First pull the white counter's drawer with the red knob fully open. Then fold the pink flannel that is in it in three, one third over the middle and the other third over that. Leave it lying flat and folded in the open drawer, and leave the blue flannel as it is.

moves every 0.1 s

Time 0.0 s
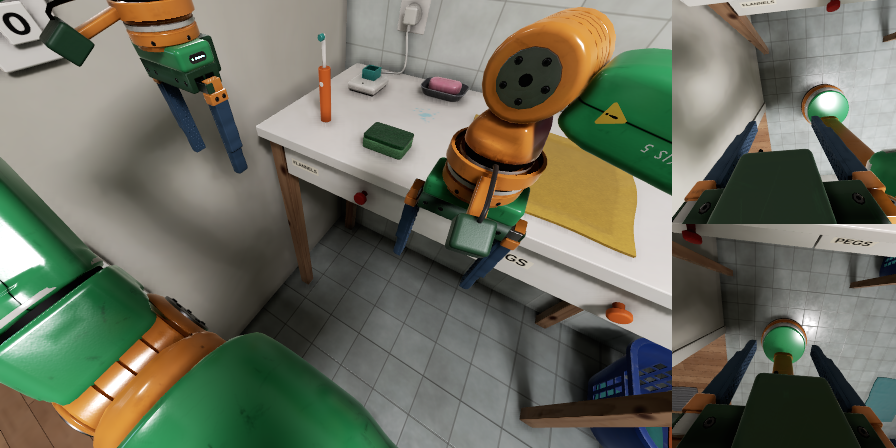C551 R531580296500600500582500443080e560529254 L456562331500600501583500444080e434517287

R500500499 L500500499
R500498498 L500498498
R500494498e500494500 L500493498e500494501
R501487498e500487501 L501487498e500487501
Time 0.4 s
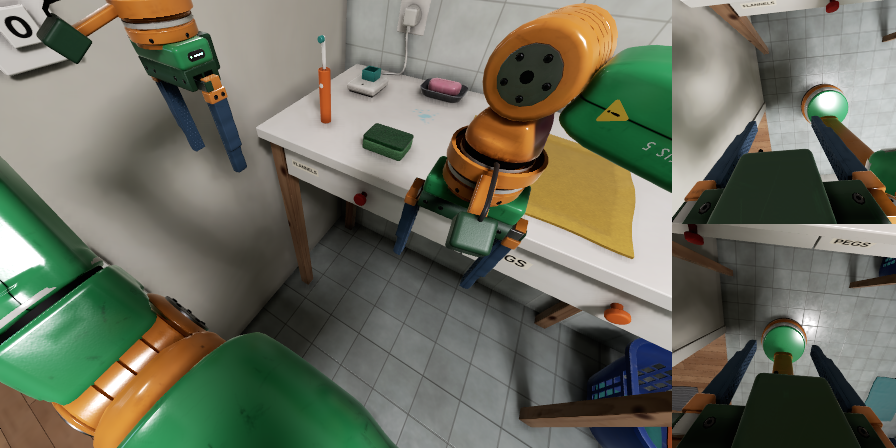C551 R531580296500600500582500443080e560529254 L456562331500600501583500445080e434518287

R501481499e499482501 L501481499e501481501
R500476499e498479501 L500476499e502479501
R500474499e497477500 L500473498e503477501
R500476498e498478500 L500476498e502478501
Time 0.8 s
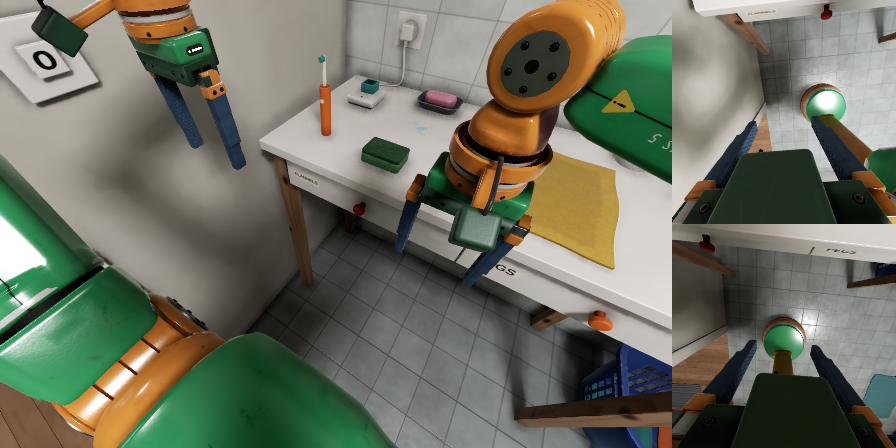C551 R531578296500600500583499443080e559529254 L456560331500600501583500445080e435518287

R500479498e499480501 L500479499e500480501
R500480499e500480501 L500480499e500480501
R500480499e500480501 L501479499e500479501
R501478498e499479500 L501477498e501478501
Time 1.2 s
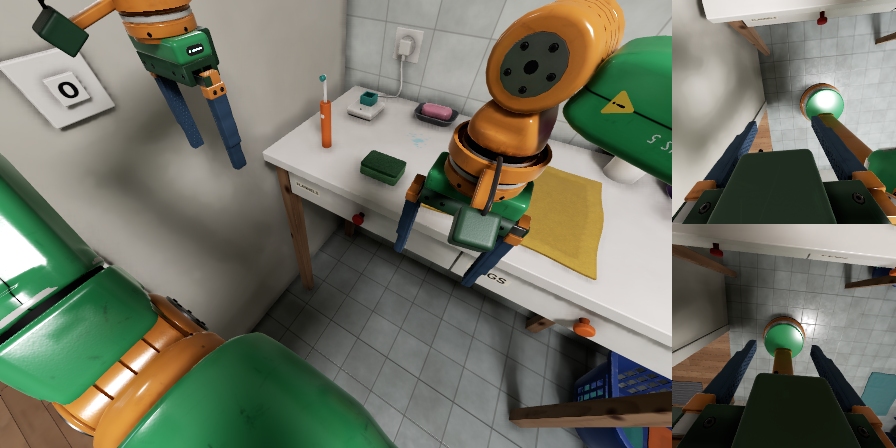C551 R531579296500600500583500444080e559529254 L456560331500600501583500445080e435518287

R501479498e500480500 L500479498e500480501
R500479498e499480501 L500479498e500480501
R500480499e499480501 L500480499e500480501
R500481499e499480501 L500480499e500479501
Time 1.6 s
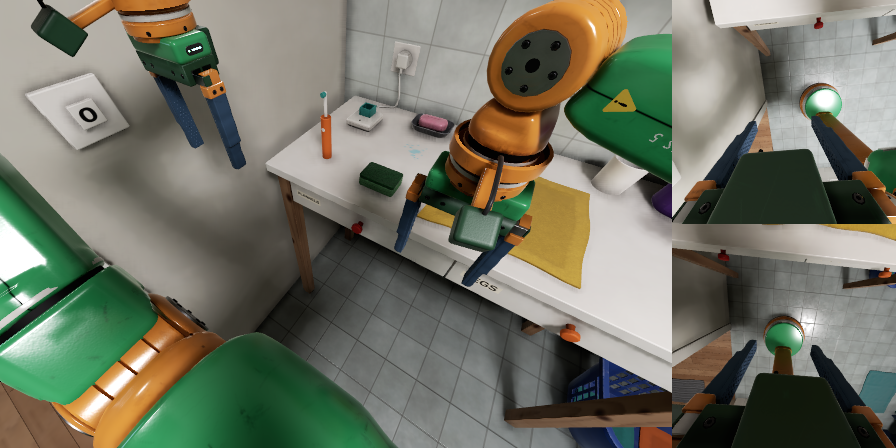C551 R531579296500600500582499443080e559529254 L456560331500600501583500445080e435518287

R500480498e500479501 L500479498e500479501
R500479498e500479500 L501479498e500479501
R501481498e500480501 L501482498e499480501
R501487499e501484501 L500487498e498484501
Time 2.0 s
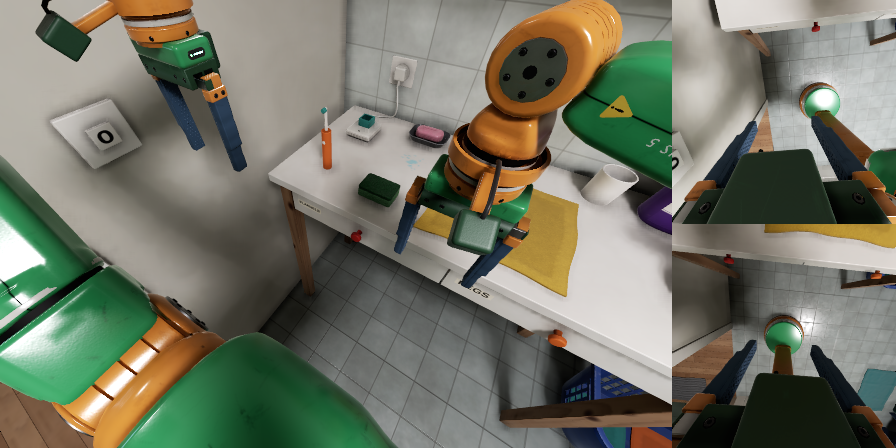C551 R532580296500600500582500443080e560529254 L456562331500600501583500444080e434518287

R500494499 Le499491501
hold
L501499499
hold
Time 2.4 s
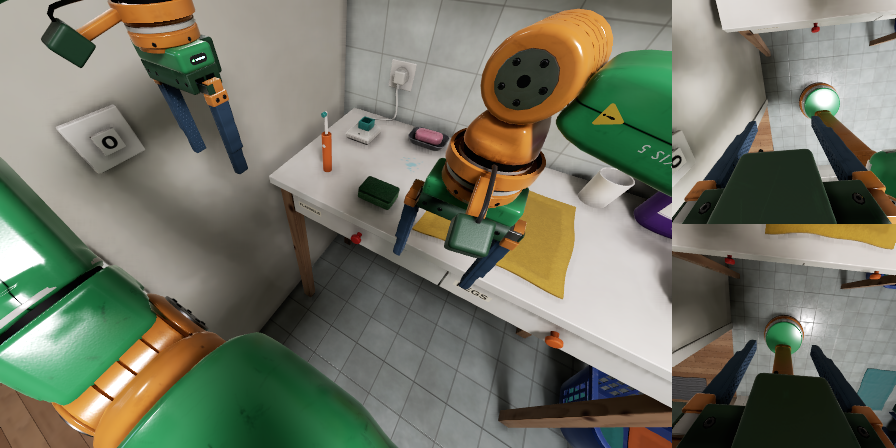C551 R531580296500600500582499443080e560529254 L456562331500600501583500445080e434517287

hold
L501512498503500498500
L502527498506500496500
L502539498508500495500
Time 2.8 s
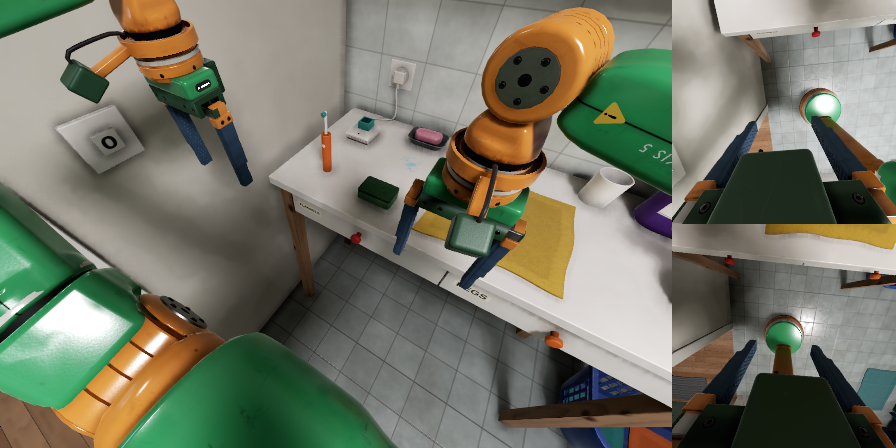C551 R531580296500600500583500443080e560529254 L456570331504600507583500445080e429520285

L504546499510500494500
L508549500511501493500e475527490
L511548500511501493500e482521490
L517546501510500493500
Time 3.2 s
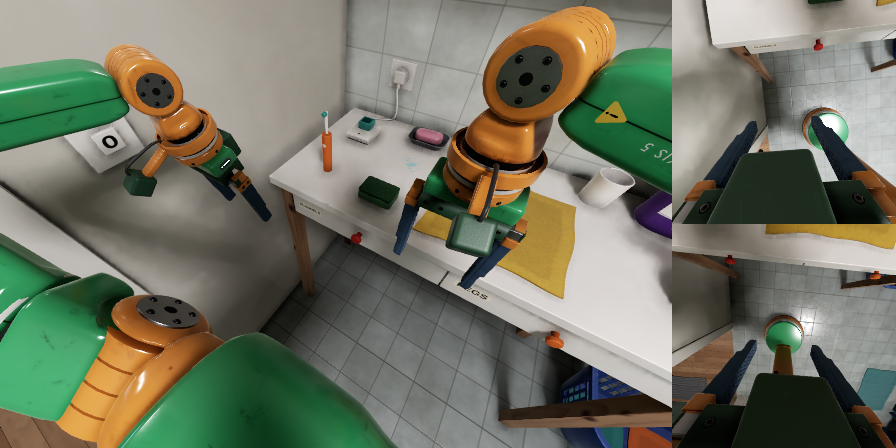C551 R532580296500600500583500444080e560529254 L460592333514596522583501445080e419531281

L522544504509500493495
L527542506509501494500
L530540508509501495496
L534537509508500494500
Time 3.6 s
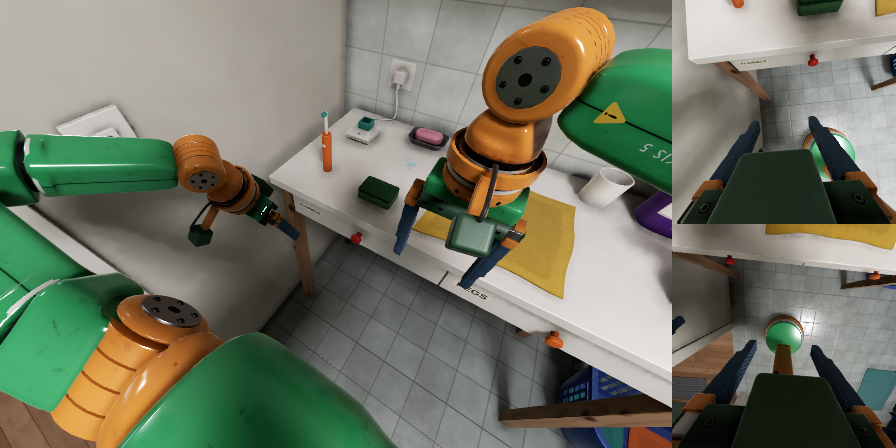C551 R531580296500600500582500443080e560529254 L472610336523591534583501444071e418537288

L536534510508500494497
L538532511508500495500
L539531512507499495497
L539530513507499496500
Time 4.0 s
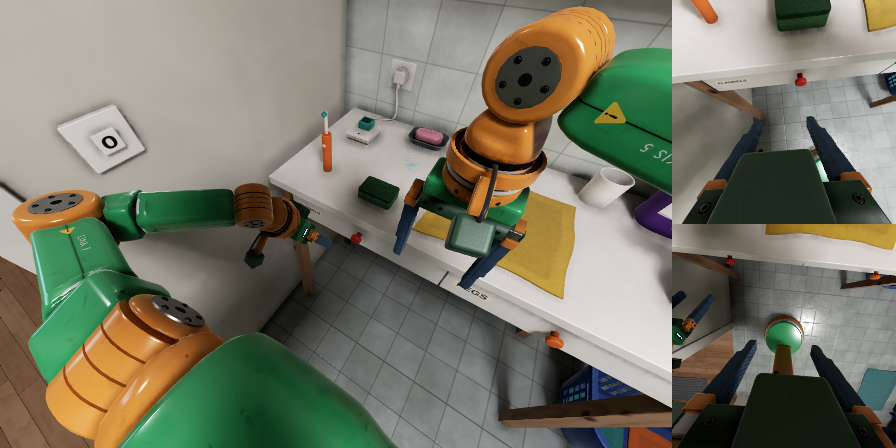C551 R531580296501600500582499443080e560529254 L489624341530585543583499444065e422563298

L538530513507499496496
L538530513507499496500
L536529512507500496500
L528524509506500497500
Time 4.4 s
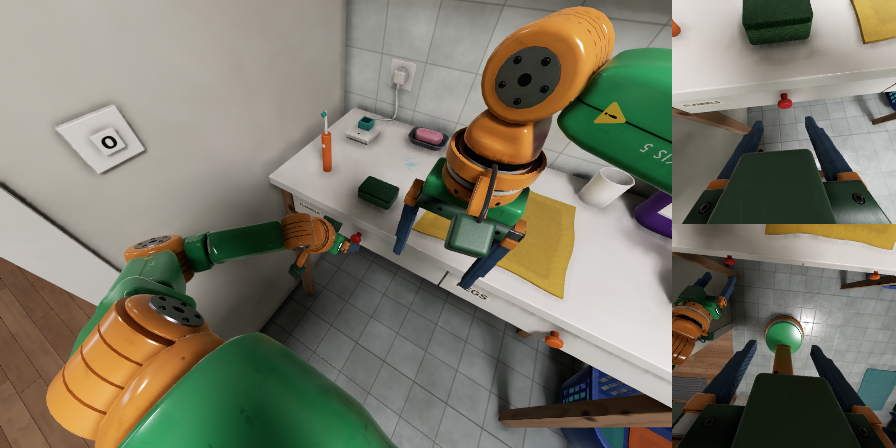C551 R531580296501600500582499443080e559529254 L506636347536578551582499443061e435586300

L518518506504499498500
R500500498 L508510503
hold
hold
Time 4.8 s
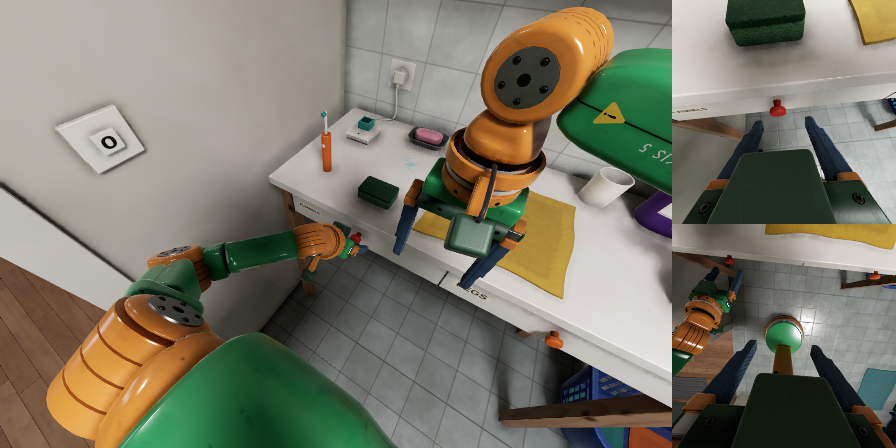C551 R531580296501600500583499443080e559529254 L509640348536577553583500444061e440591299

hold
hold
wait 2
L499500498
hold
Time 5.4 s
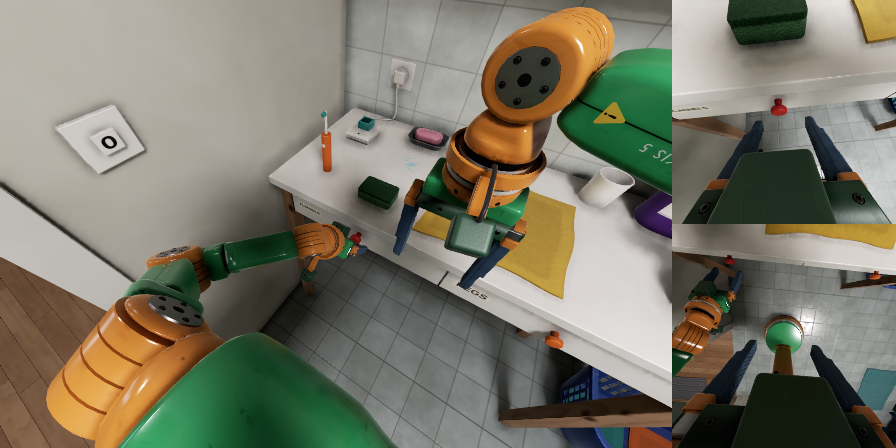C551 R531580296500600500582500443080e560529254 L509640348536577553583500444061e440591299

L499500499
hold
hold
L502506506501500500497
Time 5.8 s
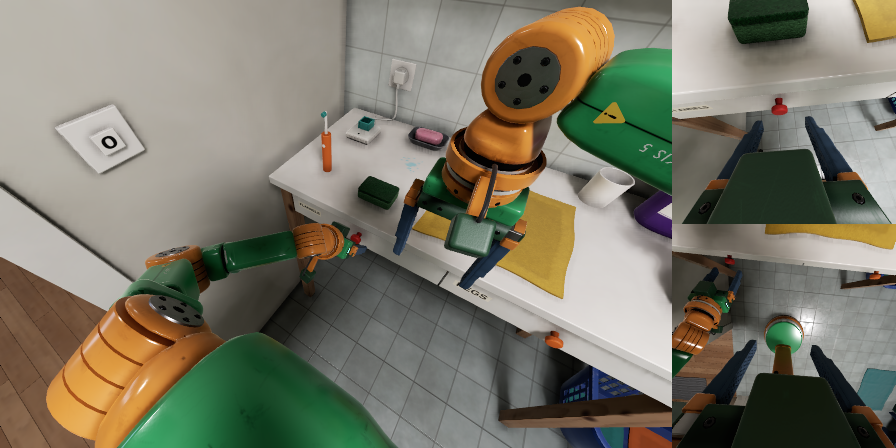C551 R531580296500600500583499443080e560529254 L509640348536577553583500444061e440591299

L505513513
L506516515501500500494
L507515514
L507514511500500500495
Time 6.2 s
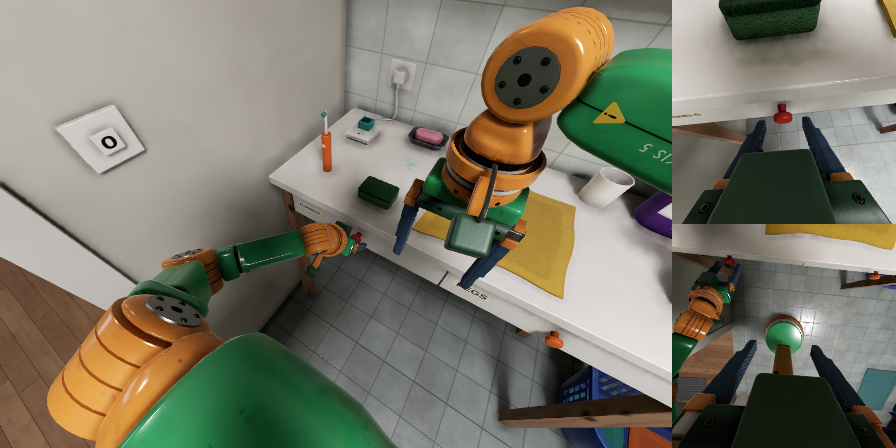C551 R531580296500600500582499443080e559529254 L511647355536576553583500444053e445593299

L506511507
L503506503
hold
L500499499
